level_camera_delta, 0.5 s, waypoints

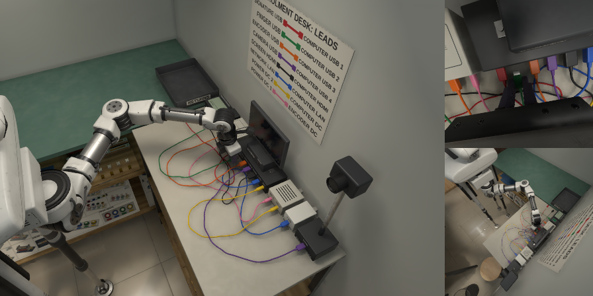R 45 944 776, 16 98 8, 45 0 -90, 16. Base. Camera 976, 0 75 66, 100 -1 0

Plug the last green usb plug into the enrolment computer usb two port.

R517501504500499499484
